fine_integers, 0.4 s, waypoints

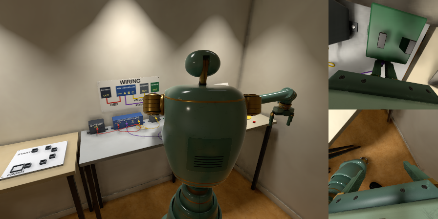R 313 -597 122, 0 0 -100, 0 -100 0, 110. L 616 125 47, 0 0 -100, 41 -91 0, 11. Base. Camera -709 174 646, 93 1 -38, 1 -100 0
31324,-59715,12219,-31415,-2,-3,11000,61564,12475,4664,30719,6530,43,1103,0,0,0

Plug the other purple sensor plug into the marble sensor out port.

31373,-59668,12231,-31418,-3,0,11000,62579,13019,4620,30728,6564,109,10,3,8,7
